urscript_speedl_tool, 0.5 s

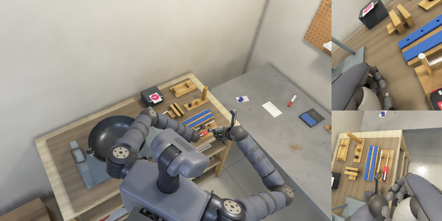R 246 1175 801, -81 49 33, 59 67 44, 4, tips 17 33 106, 18 60 108, 6 43 74, -10 40 66, -21 39 60. L 120 1470 918, -1 100 0, 67 0 -74, 8, tips 18 -31 107, 18 -64 108, 6 -44 74, -10 -40 66, -21 -39 59. Base. Camera 1478, 1 78 62, 100 -2 0

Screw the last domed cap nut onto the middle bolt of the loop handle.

speedl(in_tool([0.000, 0.000, 0.000, 0.00, 0.00, 0.00]), a=5) # right
rq_move(245) # right
set_thumb([0.000, 0.000, 0.000]) # right
set_index([0.000, 0.000, 0.000]) # right
set_middle([0.000, 0.000, 0.000]) # right
set_ring([0.000, 0.000, 0.000]) # right
set_little([0.000, 0.000, 0.000]) # right
speedl(in_tool([0.000, 0.000, 0.000, 0.00, 0.00, 0.00]), a=5) # left
rq_move(255) # left
set_thumb([-0.001, -0.005, 0.000]) # left
set_index([0.000, 0.011, 0.000]) # left
set_middle([0.000, 0.000, 0.000]) # left
set_ring([0.000, 0.000, 0.000]) # left
set_little([0.000, 0.000, 0.000]) # left
set_base([0.000, 0.000, 0.000])
